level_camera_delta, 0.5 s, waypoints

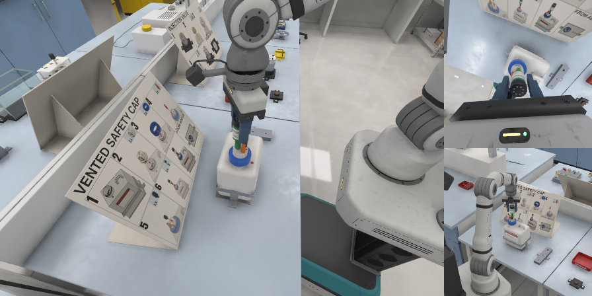R 39 322 331, 0 100 0, -28 0 96, 38. Base. Camera 582, 0 76 65, 100 0 0

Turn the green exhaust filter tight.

R500500501500398500500 B500500500
